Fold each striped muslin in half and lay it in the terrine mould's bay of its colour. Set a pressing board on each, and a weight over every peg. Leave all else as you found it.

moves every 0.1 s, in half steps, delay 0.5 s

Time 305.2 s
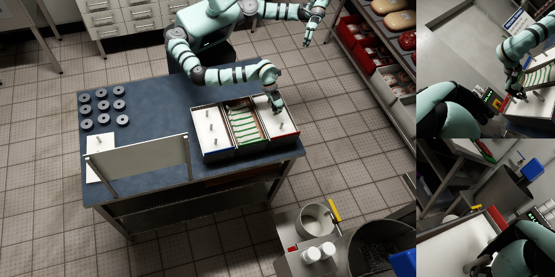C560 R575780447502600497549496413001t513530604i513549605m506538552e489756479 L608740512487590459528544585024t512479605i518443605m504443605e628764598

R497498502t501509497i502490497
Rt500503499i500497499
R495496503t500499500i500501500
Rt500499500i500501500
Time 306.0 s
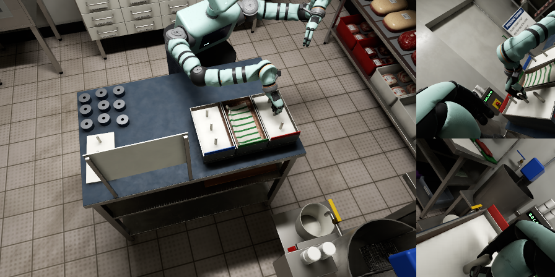C560 R575781448503600497549496413001t513530604i513550605m506538552e489756479 L608740512487590458529544585024t512479605i518443605m504443605e628764598

Rm500498506
Rm500499507
Rm499499506
Rm499500504
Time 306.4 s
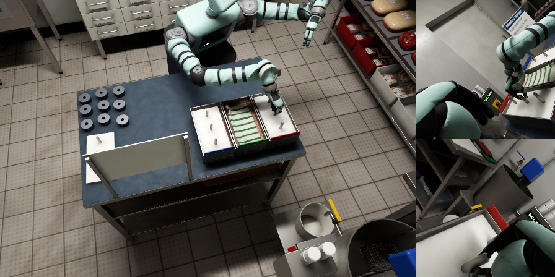C560 R575780448503600497549496413005t513527604i513552605m506538552e489756479 L608740512487590458529544585024t512479605i518443605m504443605e628764598

hold
hold
R497492502m500500501
R497488502t500498501i499501500
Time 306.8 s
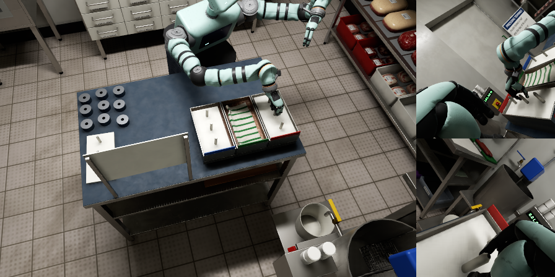C560 R575780448503600497549496413012t513522604i513557605m506536559e489756479 L608740512487590458529544585024t512479605i518443605m504443605e628764598

R497480502
R497474502t500498500
R496468500i500501500
R490464499i500501500
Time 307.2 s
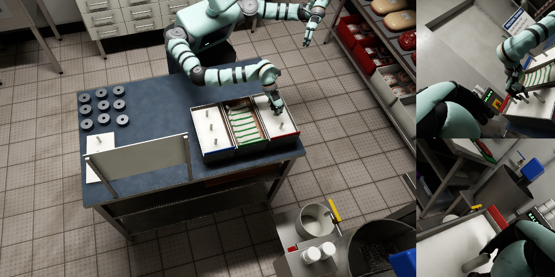C560 R575780448503600497549496413012t513522604i513558605m505536562e489756479 L608740512487590458529544585024t512479605i518443605m504443605e628764598

R476466498501502502500
R462470494501504502500t500499500i500501500
R447472492503504501500
R431476489504506502500i500501500
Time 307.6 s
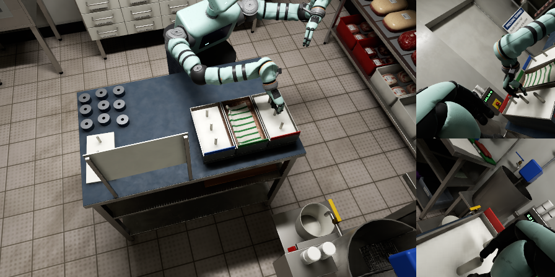C560 R575776448503600497549496413015t512520605i512559605m505536562e490754479 L608740512487590458529544585024t512479605i518443605m504443605e628764598

R420482486504506502500
R415484484503508501500
R409488483503508501500
R405494483501510502500
